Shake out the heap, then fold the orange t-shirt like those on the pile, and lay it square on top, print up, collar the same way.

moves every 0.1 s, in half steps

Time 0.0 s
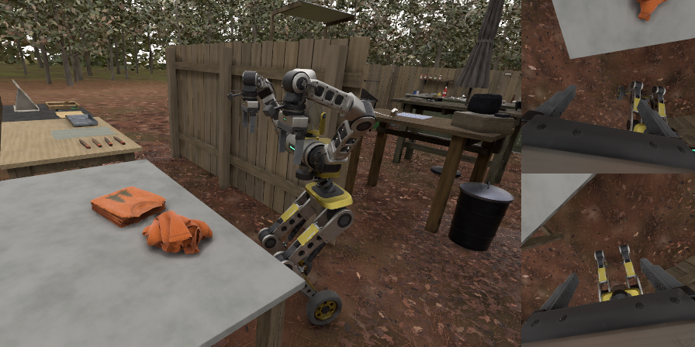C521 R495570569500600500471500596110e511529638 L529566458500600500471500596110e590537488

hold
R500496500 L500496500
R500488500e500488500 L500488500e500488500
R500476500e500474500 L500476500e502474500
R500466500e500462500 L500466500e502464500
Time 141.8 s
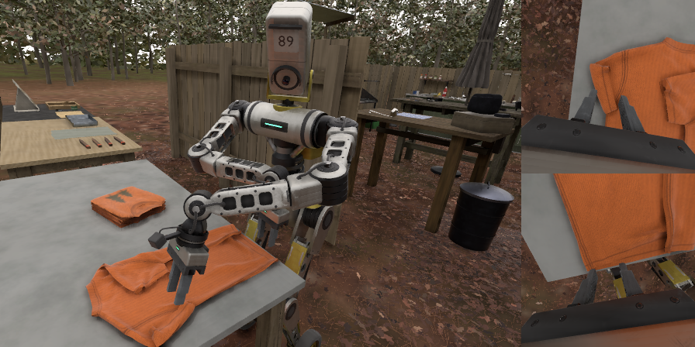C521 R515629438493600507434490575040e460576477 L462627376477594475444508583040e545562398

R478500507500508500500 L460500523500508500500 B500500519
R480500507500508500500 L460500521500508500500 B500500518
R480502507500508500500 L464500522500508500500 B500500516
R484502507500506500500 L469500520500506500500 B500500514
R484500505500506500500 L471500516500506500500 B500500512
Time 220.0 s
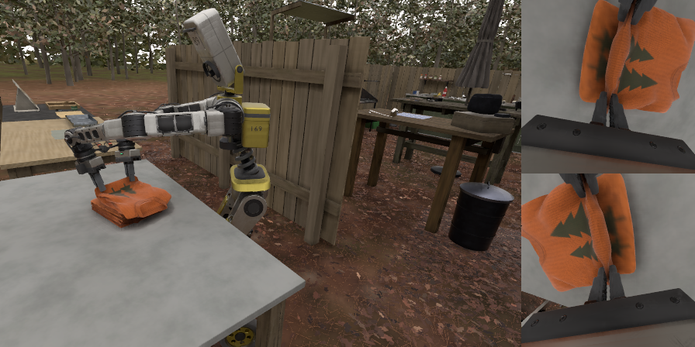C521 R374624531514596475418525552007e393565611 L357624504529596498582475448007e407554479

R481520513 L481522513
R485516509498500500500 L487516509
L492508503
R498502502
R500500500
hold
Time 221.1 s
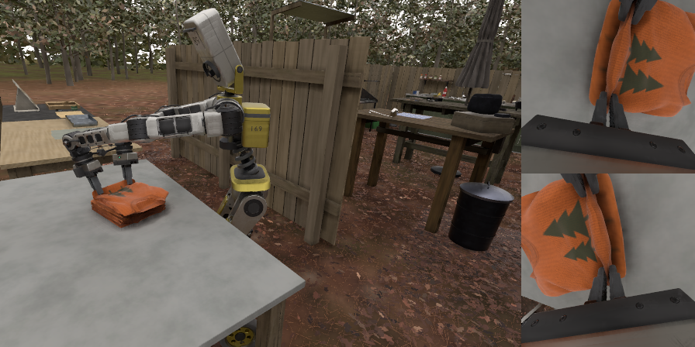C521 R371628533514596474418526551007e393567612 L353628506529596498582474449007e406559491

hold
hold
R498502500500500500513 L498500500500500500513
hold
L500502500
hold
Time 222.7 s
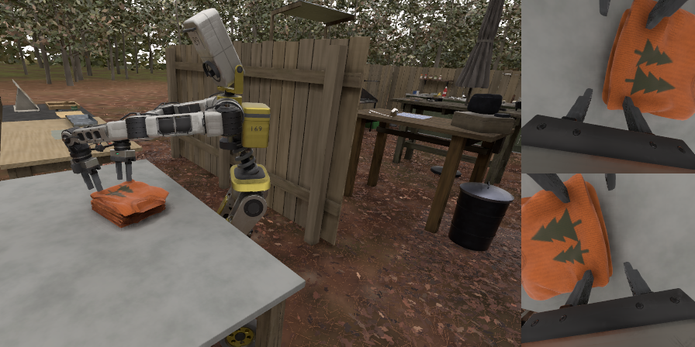C521 R364625536503598481416513553055e392564612 L348625510518598504584487447055e406557489

R492472505505500508500 L490470505505500508500
R496468504505500508504 L496468502505500508504
R500462500506500506500 L500462500505500508500
R504458498504500506500e496468502 L504458498506500506500e505466460
R504464496502500506500 L504464498504500504500
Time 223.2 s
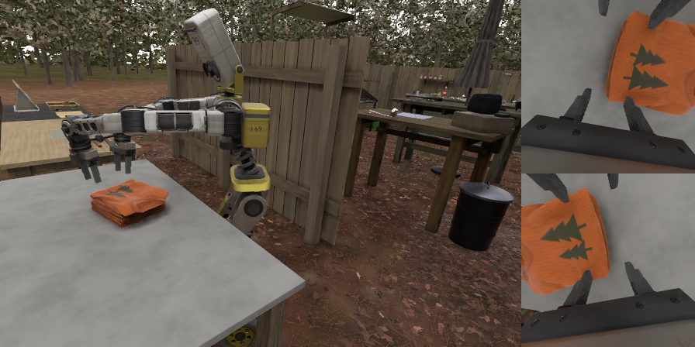C521 R364615537496599485416505553059e391557612 L347615510511599509584495447059e407550479

R504472498502500504500 L504472498502500502500
L502486498
R502496498 L502496498
hold
L500500500
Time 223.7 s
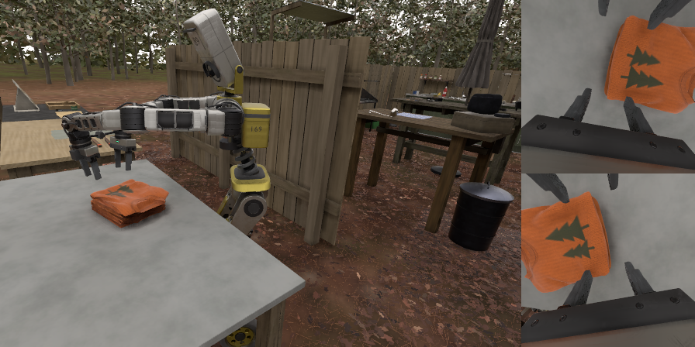C521 R365612536495599486416504554059e391555612 L348612510511599510585496447059e408547477

R500498500502500500503 L500498498500500500505
R502490500 L508484495
R504478498500500500506 L517466485502500502507
R508464499500500502500 L530448476
R510456497502500504505 L540436469502500502506
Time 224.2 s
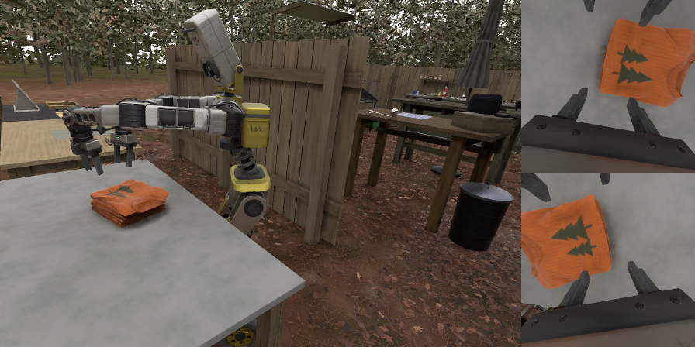C521 R366607536494599487416502554073e391552612 L353604506509599510584498447077e410543469

R510456497 L546436467502500502500e536456434
R508458497502500502505 L550440465502500502506
R508464499 L554448466502498502500
R510468499502500500505 L558452466502494500505
R510472499 L566456466500488498500
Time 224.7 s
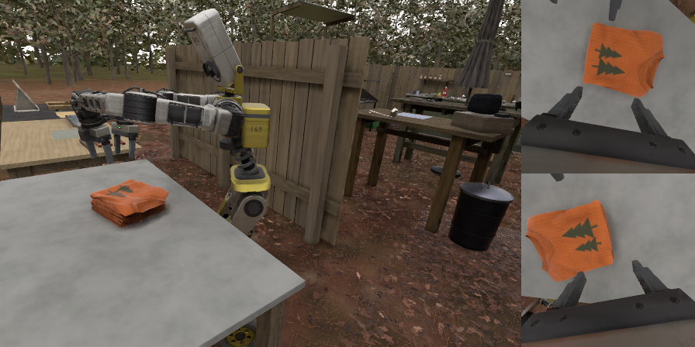C521 R368597536493599488416500554083e391547612 L367589497506599512586501449088e422534451

R508474499500500500505 L572458469500486498506e558476444
R508476499 L576462467500486498500e562480446
R508476499500500500505 L576468465500488498505e566486448
R508478499 L573474459500486498500
R506480498500500500504 L567478454500486498503
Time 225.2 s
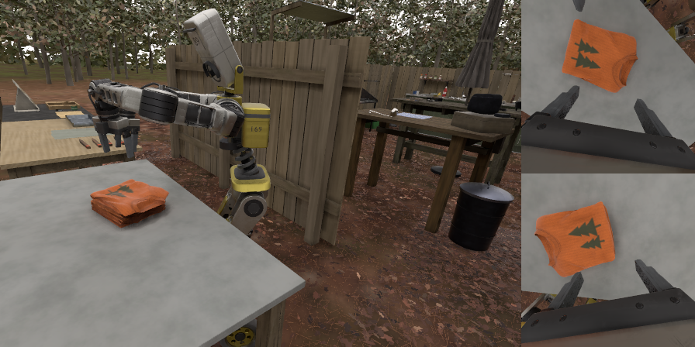C521 R371590535493599488416500554097e391544612 L387580487505599513592501461102e440530437

R506482500 L560482446500486498500
R506482500500500500504 L554488439500484498500
R506482500 L552492435500484498500
R506482500500500500503 L552494435500484500505
R506482500 L553494433500484500500
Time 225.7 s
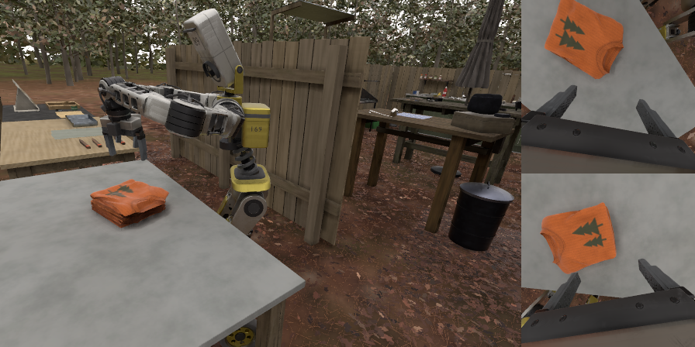C521 R372585535493599488416500554104e391541612 L402577471503599514597501475107e459535426

R506484500500500500504 L553494433498484498500
R506486500e502484500 L555496431498484498500
R504486500 L553496433500486500503
R502488500 L544498443500488500500
R502492500 L533500460500490498500
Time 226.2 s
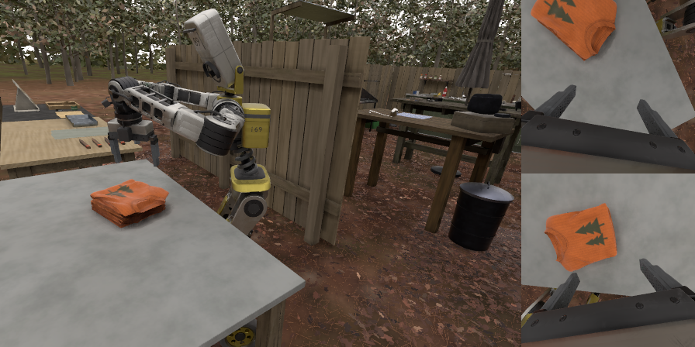C521 R373581535493599488416500554108e392538612 L416576454501599514599501488110e478544423

L517500479
hold
hold
hold
R509498515500498500500
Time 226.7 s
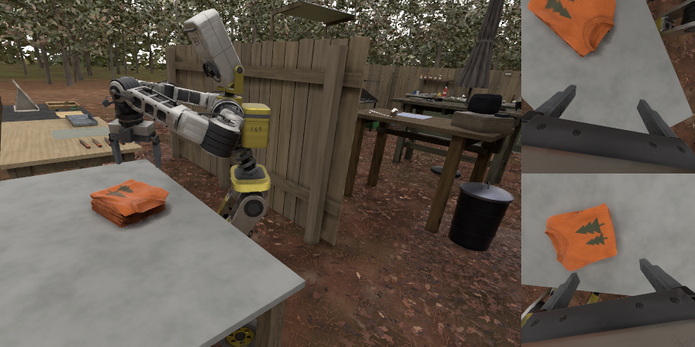C521 R374581536493599488416500554108e392538612 L417576452502599514599500490110e481545423

R520496529500496500500
R531494548500494500500
R540492559500492500500
R544492565500490500500
R546492565500490500500
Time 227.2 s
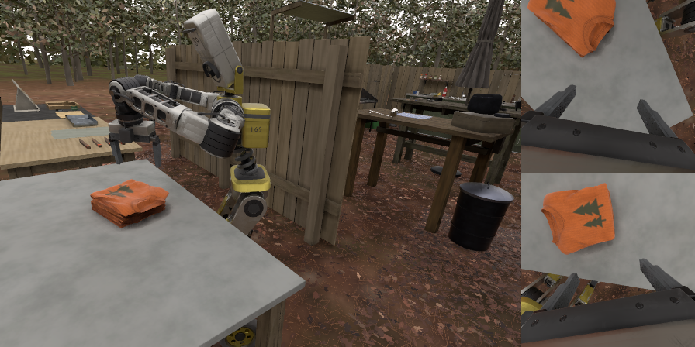C521 R383579550493599487412500547108e394539626 L417576452502599514599500490110e481545423

R546492565502490498500
R542492563502492498500
R535492552500492498500
R526494538
R513498519
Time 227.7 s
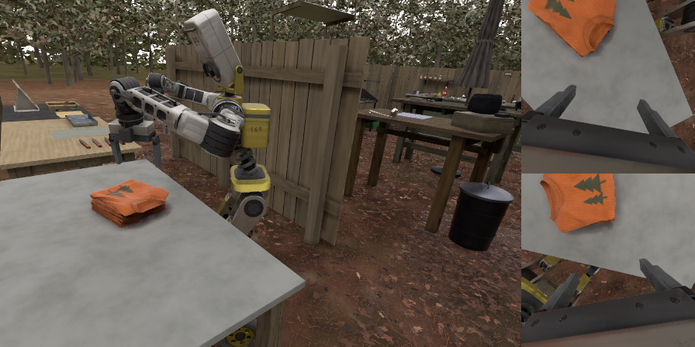C521 R392577564494599487409500542108e399539641 L417576452502599514599500490110e481545423

R504500504502498500500
hold
R500500500500500500500
hold
hold
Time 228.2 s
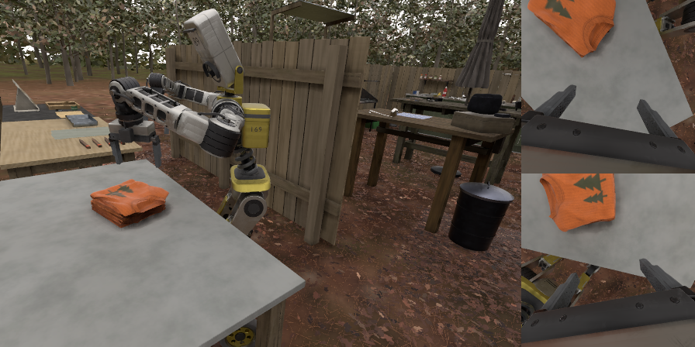C521 R393577564494599487409500541108e400539641 L417576452502599514599500490110e481545423

hold
hold
hold
hold
hold
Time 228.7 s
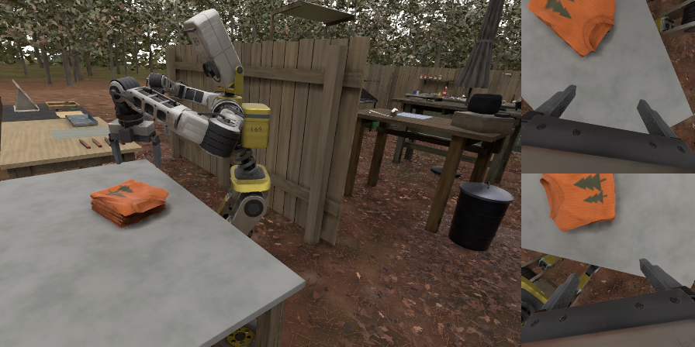C521 R393577564494599487409500541108e400539641 L417576452502599514599500490110e481545423

hold
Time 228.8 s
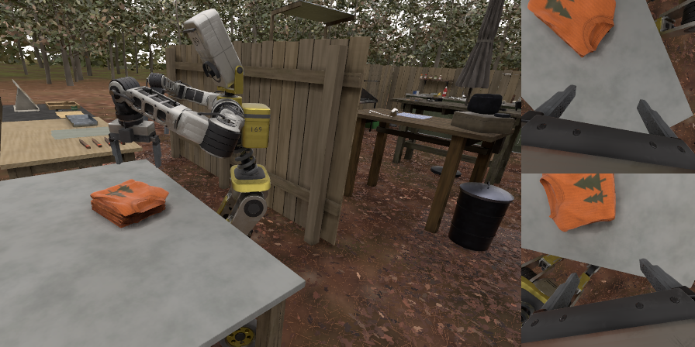C521 R393577564494599487409500541108e400539641 L417576452502599514599500490110e481545423

hold
hold
hold
hold
hold
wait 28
done
